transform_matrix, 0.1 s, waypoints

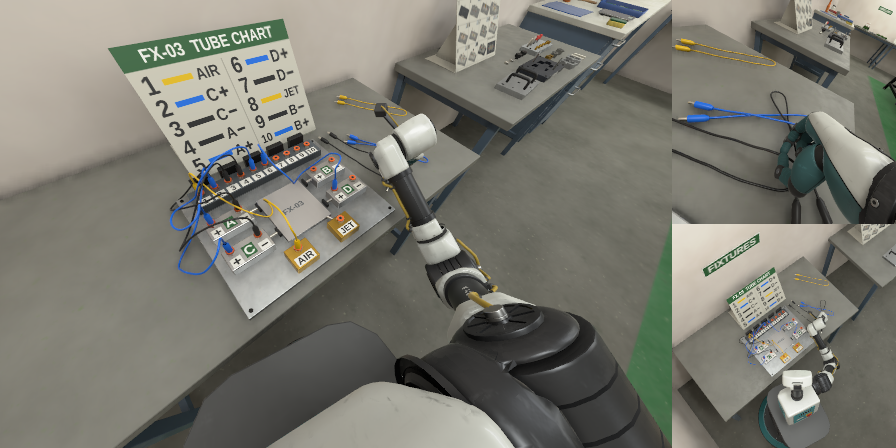R 532 -460 25, 29 11 -95, 36 -93 0, 0, tips 18 38 107, 19 50 109, 6 45 63, -10 43 56, -22 42 51. Base. Head -27 48. Camera 142 -40 487, 46 -30 -84, -45 -89 7
matrix: 0.886 0.365 0.287 0.532 0.347 -0.931 0.112 -0.460 0.308 0.000 -0.951 0.025; gripper: 0.000; thumb: 0.018 0.038 0.107; index: 0.019 0.050 0.109; middle: 0.006 0.045 0.063; ring: -0.010 0.043 0.056; little: -0.022 0.042 0.051
base: 0.000 0.000 0.000
head: -0.469 0.838

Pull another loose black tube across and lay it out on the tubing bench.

matrix: 0.885 0.365 0.290 0.538 0.348 -0.931 0.110 -0.457 0.310 0.004 -0.951 0.035; thumb: 0.019 0.050 0.100; index: 0.021 0.039 0.099; middle: 0.006 0.045 0.062; little: -0.021 0.040 0.052
base: 0.000 -0.001 -0.001
head: -0.465 0.838
